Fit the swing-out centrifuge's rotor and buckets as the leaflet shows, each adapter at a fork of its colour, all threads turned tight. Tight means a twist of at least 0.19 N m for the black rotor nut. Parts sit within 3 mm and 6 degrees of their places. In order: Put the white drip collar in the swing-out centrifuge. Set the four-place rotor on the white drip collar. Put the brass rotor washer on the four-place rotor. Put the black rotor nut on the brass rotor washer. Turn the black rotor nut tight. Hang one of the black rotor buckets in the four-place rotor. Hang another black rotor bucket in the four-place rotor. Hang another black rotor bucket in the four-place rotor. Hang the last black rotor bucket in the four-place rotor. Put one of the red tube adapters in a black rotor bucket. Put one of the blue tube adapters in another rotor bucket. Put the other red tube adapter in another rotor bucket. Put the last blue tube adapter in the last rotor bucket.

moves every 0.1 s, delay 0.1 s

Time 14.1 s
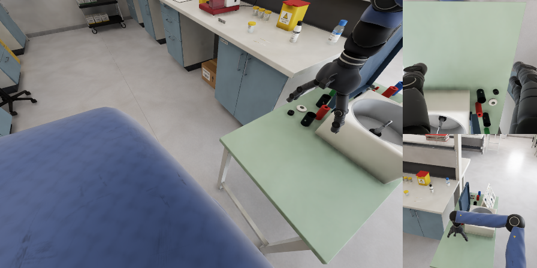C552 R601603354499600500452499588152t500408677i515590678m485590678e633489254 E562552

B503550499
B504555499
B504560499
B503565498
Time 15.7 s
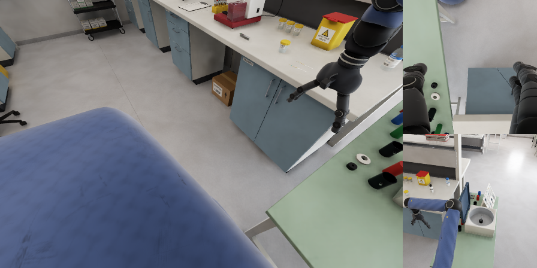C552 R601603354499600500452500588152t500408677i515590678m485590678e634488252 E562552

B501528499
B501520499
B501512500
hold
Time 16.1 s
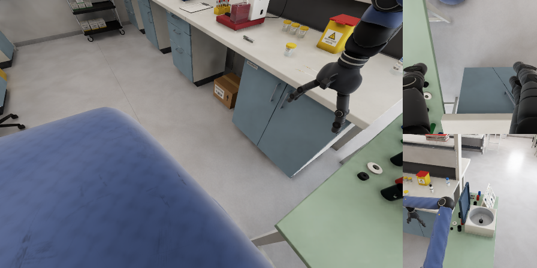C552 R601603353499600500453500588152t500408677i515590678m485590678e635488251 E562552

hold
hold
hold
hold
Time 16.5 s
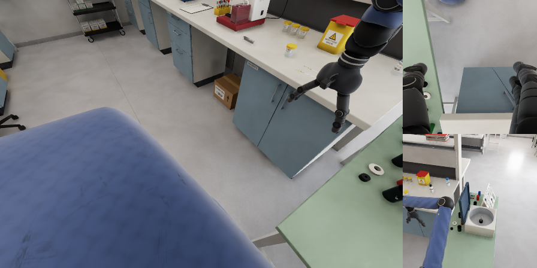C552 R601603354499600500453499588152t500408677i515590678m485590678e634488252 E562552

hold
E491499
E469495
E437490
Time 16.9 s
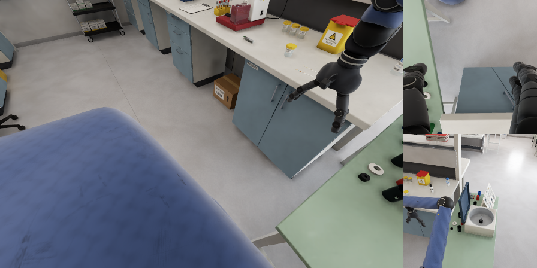C552 R600603354499600500452500588152t500408677i515590678m485590678e634488253 E561552

E404484
E377480
E358477
E350475
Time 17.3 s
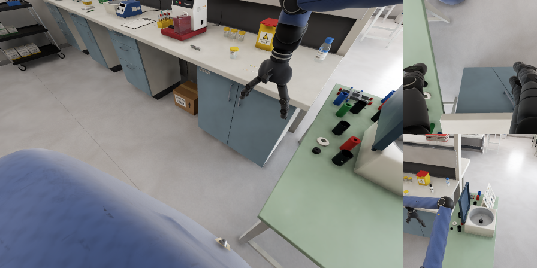C549 R551604380499600500425499566152t500408677i515590678m485590678e617490296 E541549

E352475
E366478
E389482
E421487
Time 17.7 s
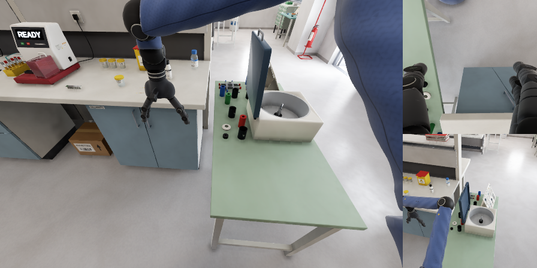C543 R451607378499600499400499508152t500408677i515590678m485590678e554492351 E505543

hold
hold
hold
hold
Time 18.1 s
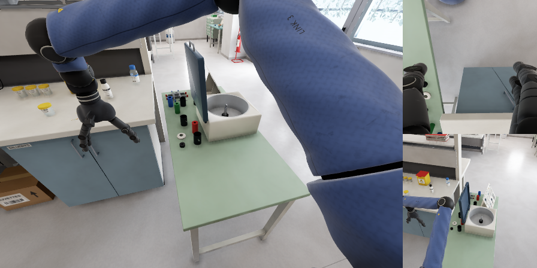C541 R412608359500600499402499481152t500408677i515590678m485590678e519493360 E489540

hold
hold
hold
R503503506500498500500t500506500i500494500m500494500
R507508515500496500500t500512500i500488500m500488500
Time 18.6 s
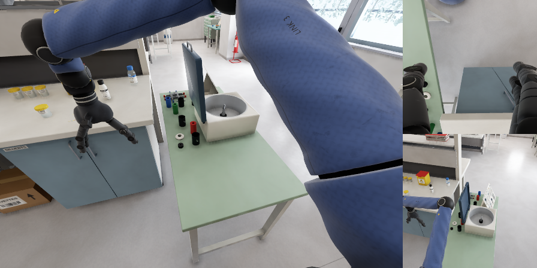C541 R411608358500600499402499480152t500408677i515590678m485590678e518493360 E489540

R512513524499493501500t500511500i500489500m500489500
R515516531499491501500t500510499i500490499m500490499
R517519536499489501500t500507499i500489499m500489499
R518521539499488501500t500506500i500489500m500489500e514512509
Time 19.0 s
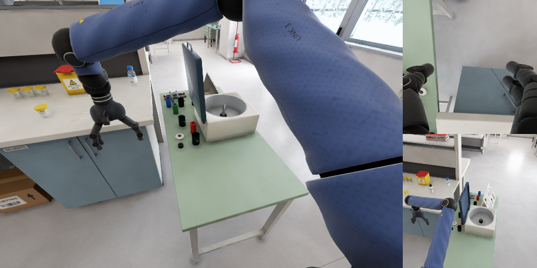C541 R417614370499600498405498469130t500423677i515575678m485575678e522497363 E489540

R518521541499488502500t500506500i500488500m500488500e512511508
R518521541500488501500t500507500i500487500m500487500
R517520542500488501500t500508500i500488500m500488500
R515521542500488501500t500508500i500488500m500488500
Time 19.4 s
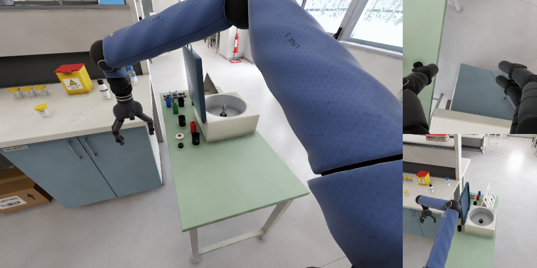C541 R425624389498600495413496452107t500431677i515560678m485560678e528501366 E489540

R515520543500488501500t500508500i500488500m500488500
R516520543500487501500t500509500i500488495m500488495e498513505
R516520542501487501500t500509500i500488490m500488490e495513504
R516520541501488501500t500510500i500493493m500493493e493515504
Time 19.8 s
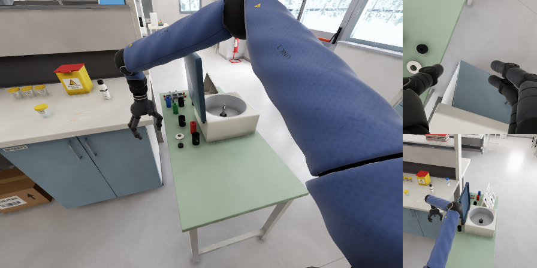C541 R432634408497600493424493436082t500441677i515545675m485545675e529507369 E489540

R516521541501489500500t500510500i500496493m500496493
R517521541501490500500t500511493i500498495m500498495e492525507
R519523539501491499500t500512488e495533509
R522524538502491499500t500507497i500498498m500498498e497539511
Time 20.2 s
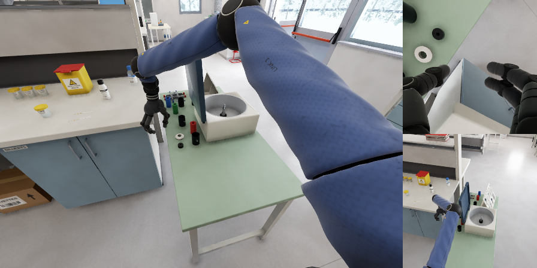C541 R439643427498600492436493424061t500454673i515538666m485538666e526514371 E489540

R524525536502492498500t500507502i500494498m500494498e497542510
R526526534502494498500t500500499i500501500m500501500e494539508
R526527531502496497500t500502495i500499500m500499500e491533504
R526526529503496497500t500504496i500498500m500498500e491535504
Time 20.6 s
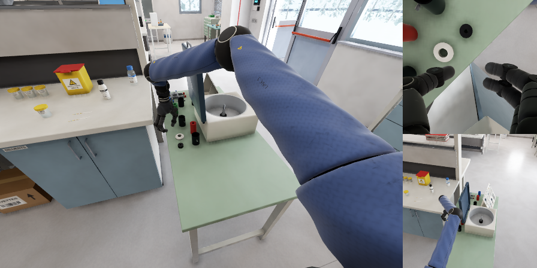C541 R450656443500600493444495417052t500461670i515536665m485536665e525530374 E489540

R525525525503496497500t500499496i500502500m500502500e491534503
R523523520502497497500t500499497e489529501
R516519513502497497500i500503501m500503501e491528501
R510513507502497498500t500499499e495523501
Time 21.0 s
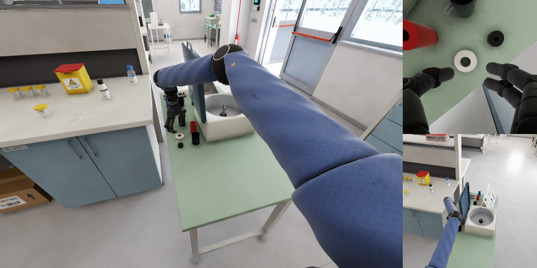C541 R460666454505600495449498414053t500461664i515537665m485537665e523541376 E489540

R505507502e495515500
Re494511499
hold
hold
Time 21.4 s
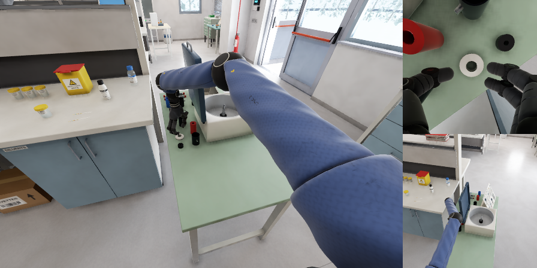C541 R462670456506600496451500413055t500461664i515538666m485538666e524546376 E489540

hold
hold
R500498498
R499497497
hold
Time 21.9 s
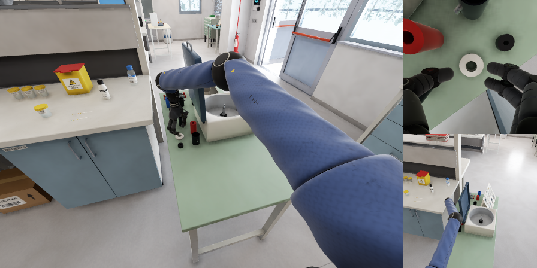C541 R462669456506600497451500413055t500461664i515538666m485538666e524546376 E489540

hold
hold
R498506499
R497513498
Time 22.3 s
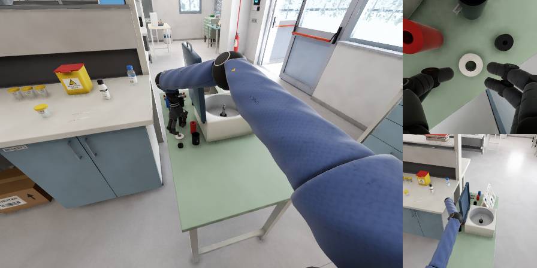C541 R462669455506600497451500413055t500461664i515538666m485538666e524546377 E489540

R496519498
R497521498
R498520497
R500516498
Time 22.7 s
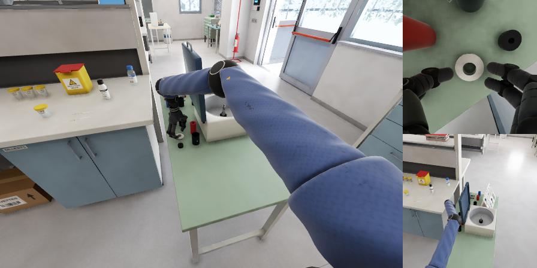C541 R461678455506600496451500413055t500461664i515538666m485538666e521552376 E489540

R501514498
R501511498
R500505498
hold
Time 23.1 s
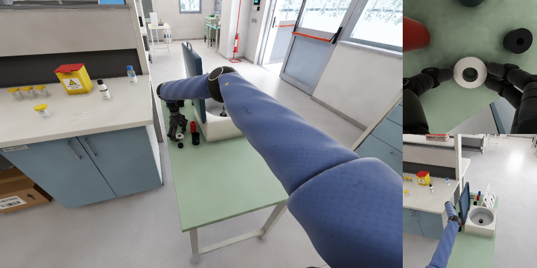C541 R461684455506600497451500413055t500461664i515538666m485538665e520557376 E489540

hold
Rt500505494i500495494m500495495
hold
Rt500504497
Rt500500503i500501503m500500502
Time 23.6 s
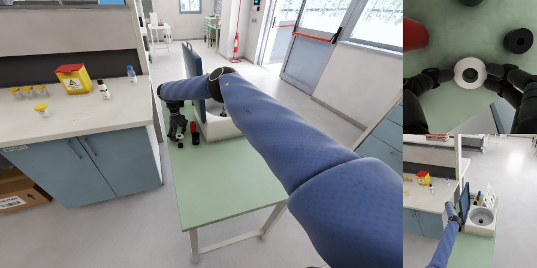C541 R461685455506600497451500413050t500463660i515535662m485535662e520558376 E489540

Rt500503503i500500503m500499502
hold
Rt500505498i500497498m500497498
Rm500496498
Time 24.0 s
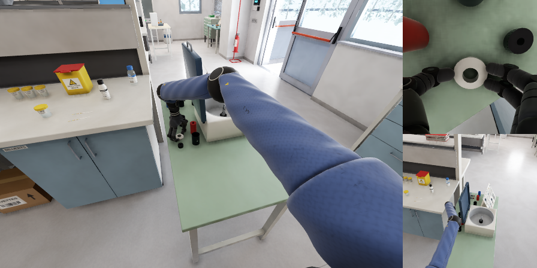C541 R461684455506600497451500413050t500463663i515536663m485536663e521557376 E489540

R500497499
R499493499i500497499
R499488499
R499485499
R499483499
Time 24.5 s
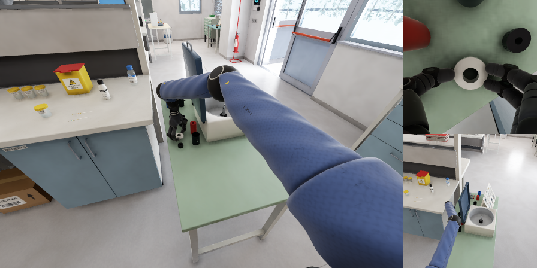C541 R461682455506600497451500413049t500463661i515535662m485536662e521556376 E489540

R499483499
R500487499
R500493498
hold
